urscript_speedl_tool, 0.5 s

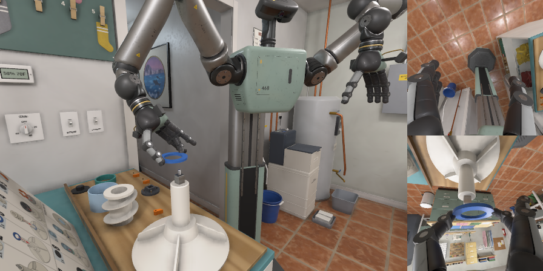R -91 158 514, 54 80 -27, 48 -4 88, 68, tips 0 -47 145, 23 84 143, 0 39 146, -23 87 141. L 530 13 652, 0 100 0, -96 0 -29, 126, tips 0 76 145, 23 -74 147, 0 -74 147, -23 -74 147. Base. Camera 425, 0 20 98, 100 1 0

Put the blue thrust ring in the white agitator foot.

speedl(in_tool([-0.018, -0.047, 0.091, -0.03, 0.00, -0.04]), a=5) # right
rq_move(147) # right
set_thumb([0.000, 0.000, 0.000]) # right
set_index([0.000, 0.000, 0.000]) # right
set_middle([0.000, 0.000, 0.000]) # right
set_ring([0.000, 0.000, 0.000]) # right
speedl(in_tool([0.000, 0.000, 0.000, 0.00, 0.00, 0.00]), a=5) # left
rq_move(0) # left
set_thumb([0.000, 0.000, 0.000]) # left
set_index([0.000, 0.000, 0.000]) # left
set_middle([0.000, 0.000, 0.000]) # left
set_ring([0.000, 0.000, 0.000]) # left
set_base([0.000, 0.000, 0.000])
